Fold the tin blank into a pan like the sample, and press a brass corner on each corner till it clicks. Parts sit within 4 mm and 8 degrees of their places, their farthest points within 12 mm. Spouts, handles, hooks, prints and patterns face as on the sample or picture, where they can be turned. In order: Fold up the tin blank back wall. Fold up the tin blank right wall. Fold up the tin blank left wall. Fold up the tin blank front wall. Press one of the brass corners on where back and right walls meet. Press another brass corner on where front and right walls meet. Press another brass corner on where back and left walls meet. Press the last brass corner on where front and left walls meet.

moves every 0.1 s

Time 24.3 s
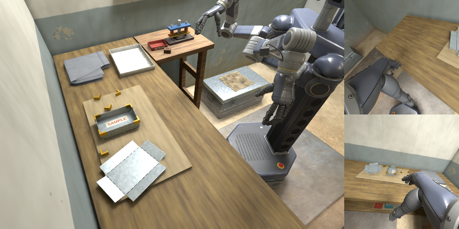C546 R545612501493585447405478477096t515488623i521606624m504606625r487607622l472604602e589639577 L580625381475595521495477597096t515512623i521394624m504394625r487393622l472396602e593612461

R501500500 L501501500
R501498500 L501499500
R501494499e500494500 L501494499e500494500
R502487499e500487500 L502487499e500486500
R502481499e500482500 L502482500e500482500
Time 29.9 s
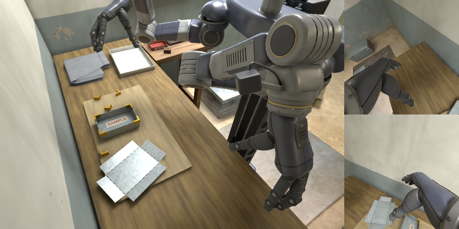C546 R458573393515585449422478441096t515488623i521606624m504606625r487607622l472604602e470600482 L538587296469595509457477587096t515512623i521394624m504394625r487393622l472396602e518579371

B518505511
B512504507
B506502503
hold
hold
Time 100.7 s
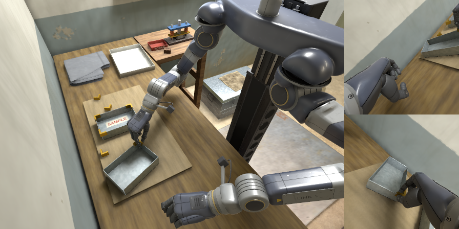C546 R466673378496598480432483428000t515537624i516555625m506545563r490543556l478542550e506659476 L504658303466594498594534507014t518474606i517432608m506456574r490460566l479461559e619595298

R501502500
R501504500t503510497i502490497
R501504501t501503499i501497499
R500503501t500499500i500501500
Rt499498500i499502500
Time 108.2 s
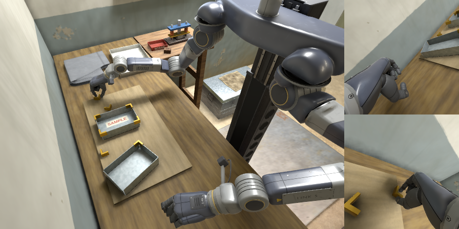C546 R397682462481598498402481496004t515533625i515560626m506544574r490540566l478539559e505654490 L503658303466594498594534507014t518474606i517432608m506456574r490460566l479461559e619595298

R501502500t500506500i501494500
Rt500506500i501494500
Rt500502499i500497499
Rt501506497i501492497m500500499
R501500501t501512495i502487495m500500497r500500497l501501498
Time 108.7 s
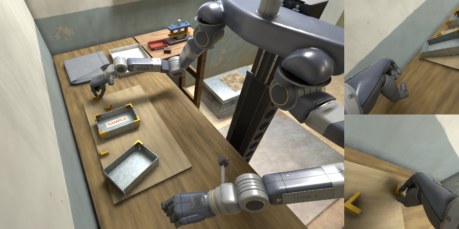C546 R397683462481598498402481497000t515536625i516556626m506544574r490540566l478539559e505654489 L503658303466594498594534507014t518474606i517432608m506456574r490460566l479461559e619595298

R501498501t502515494i503485494
R501491501m500500497r500500497l501501497
R501483500m500500497r500500497
R502473499m500500497r500500497l500500498e493492507
R504466496500499500500m500500497r500500497l500500498e491490508
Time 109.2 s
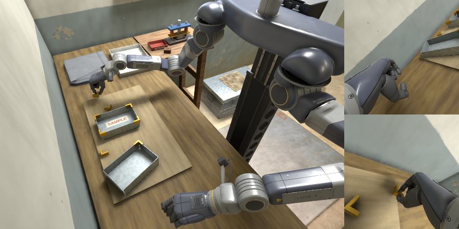C546 R397675462481598497402481497000t515537624i517555626m507544569r490540561l479540556e503652491 L503658303466594498594534507014t518474606i517432608m506456574r490460566l479461559e619595298

R512470487500497500500e496495504
R521480476500494500500m500500497r500501497l500501498e503502499
R529491468500492500500e509508496
R533498463500491500500m500500497l500501498e512511493
R534500461500491500500m500500497r499501499l500501498e513511491
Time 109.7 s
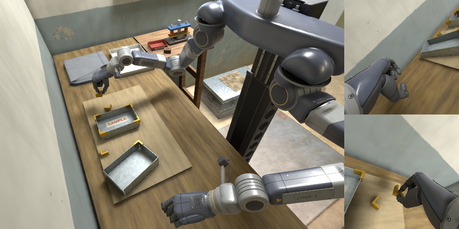C546 R409666448481598496403481485000t515537624i517555626m507544565r491541558l479541553e506654490 L504658303466594498594534507014t518474606i517432608m506456574r490460566l479461559e619595298

R534500460500491500500e512510490
R534501461500490500500e511510490
R535501461500490499500t503515496m500501500r500501499e509509490
R535501461500491499500e508508489
R534500461499491500500e507507489
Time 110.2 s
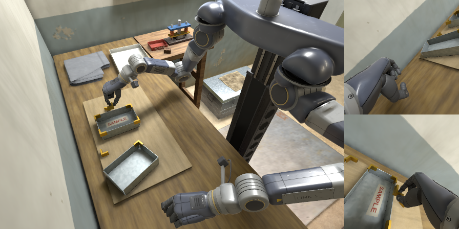C546 R429666425482598493407481468000t515537625i517555626m507545563r490542556l478542551e512659484 L503658303466594498594534507014t518474606i517432608m506456574r490460566l479461559e619595298

R534500461499490500500e505506490
R534501461500490500500e502504489
R534501461500491499500e500503489
R534501461500490499500e498502489
R534500461500490500500e496501490
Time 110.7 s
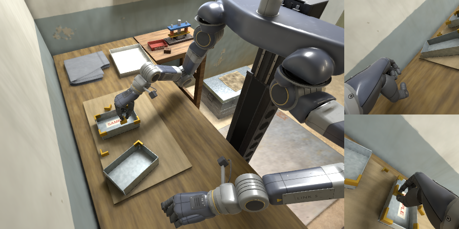C546 R448666403484598489415481451000t515537625i517555626m507545563r490542556l478542551e513662478 L503658303466594498594534507014t518474606i517432608m506456574r490460566l479461559e619595298

R534501461500491500500e493501489
R534501461499491500500e489500488
R534500462499490500500e486498487
R534500462500490500500e484496484
R534500461500491500500e482495481
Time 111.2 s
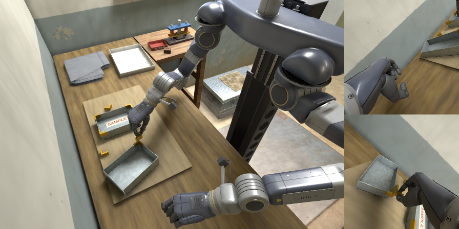C546 R467666381486598487425481437000t515537625i517555626m507545563r490542556l478542551e507661471 L504658303466594498594534507014t518474606i517432608m506456574r490460566l479461559e619595298

R534500461499491500500e482494479
R533502463499491499500e483493478
R526504471500492500500
R519507480500494500500t503515495r500501499
R511508490
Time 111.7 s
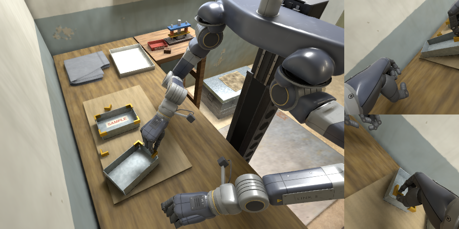C546 R482668363488598485435481426000t516537625i517555626m507545563r490542556l478542551e500658460 L504658302466594498594534507014t518474606i517432608m506456574r490460566l479461559e619595298

R504507497
hold
hold
hold
hold
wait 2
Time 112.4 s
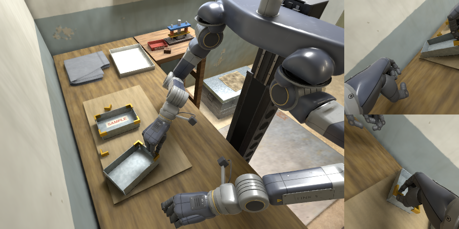C546 R483669362489598485436481426000t516537625i517555626m507545563r490543556l478542551e501659460 L504658303466594498594534507014t518474606i517432608m506456574r490460566l479461559e619595298

R500501502t504515494i501487495
hold
R500500502
hold
hold
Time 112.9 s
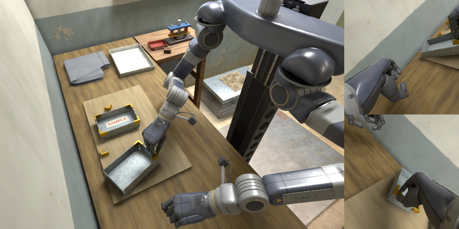C546 R483669362489598485436481426000t518538624i516556626m507545563r490543556l478542551e501659460 L504658303466594498594534507014t518474606i517432608m506456574r490460566l479461559e619595298

R500501501501498500500
R500501501502496500500t501514495
R500502502502494500500
R500502502503493499500
R500502501503493499500
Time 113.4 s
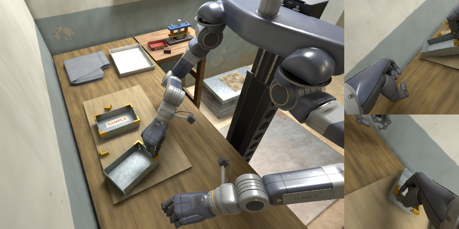C546 R483670363491599488443485419000t517538624i516556626m507545563r490543556l478542551e499658461 L504658303466594498594534507014t518474606i517432608m506456574r490460566l479461559e619595298

R500502501502495499500
R500503501
R500504501500499500500
R501506502t500514495i502486495
R501508502
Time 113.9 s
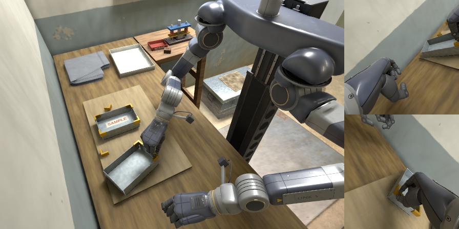C546 R483671363492599488446486417000t517539624i516556626m507545563r490543556l478542551e498657462 L504658303466594498594534507014t518474606i517432608m506456574r490460566l479461559e619595298

R501509501
R501509501
Rt500510497i503484494
hold
hold
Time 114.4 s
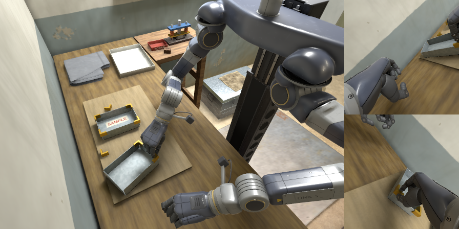C546 R483672362491599488446485417000t517540623i516558626m507545563r490543556l478542551e499658462 L504658303466594498594534507014t518474606i517432608m506456574r490460566l479461559e619595298

R501506502
R501503502
R501499501
R501495501
R501494501i503483493
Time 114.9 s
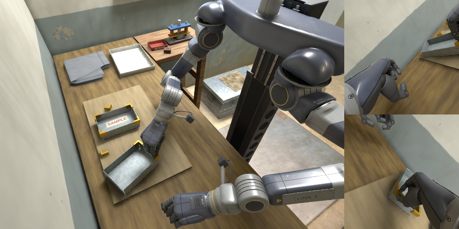C546 R483670363492599489446487417000t516538624i517556626m507545563r490543556l478542551e498657461 L503658303466594498594534507014t518474606i517432608m506456574r490460566l479461559e619595298

R500495502t500513496
R500497501
Rt501515495i501486495
R501500501
hold
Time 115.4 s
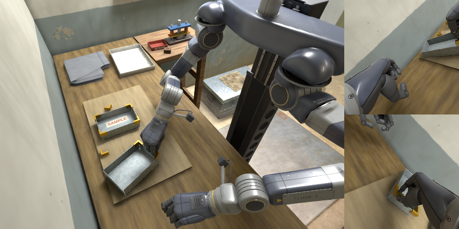C546 R483669363492599489446486417000t515537625i517555626m507545563r490543556l478542551e497657461 L504658303466594498594534507014t518474606i517432608m506456574r490460566l479461559e619595298

hold
R500500501501502500500
R500501501501504499500e495497496
R501501500501507499500
R501502500501509499500
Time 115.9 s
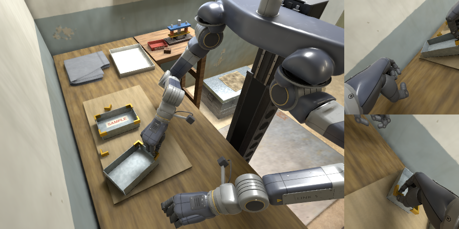C546 R483669362492599491439488421000t514537625i516555626m507545563r490543556l478542551e496656459 L504658303466594498594534507014t518474606i517432608m506456574r490460566l479461559e619595298

R501502500502510498500
R501502501502510498500t503515494
R501501501502510499500
R501501500502510499500
R500501500501508498500
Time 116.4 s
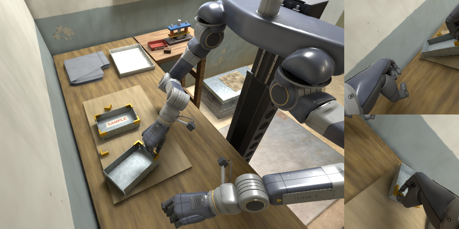C546 R483670362494600496425493434000t515537624i516555626m507545563r490543556l478542551e495655452 L504658303466594498594534507014t518474606i517432608m506456574r490460566l479461559e619595298

R500502501501506499500
R500503501
R501504501
R501506501
R500507502
